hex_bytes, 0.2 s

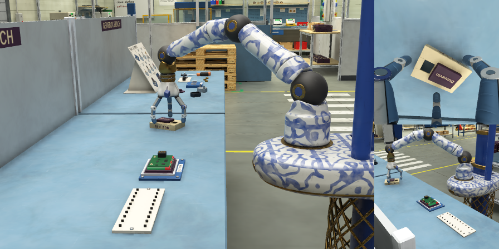R -80 411 1741, 1 100 0, -86 0 51, 114, tips 0 -64 146, 57 33 147, -57 33 147. Base. Camera 1311, -1 24 97, 100 2 0

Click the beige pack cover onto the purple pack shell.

8038048A68008008003DD8008008007DF7E27FF8227F47FF800800800
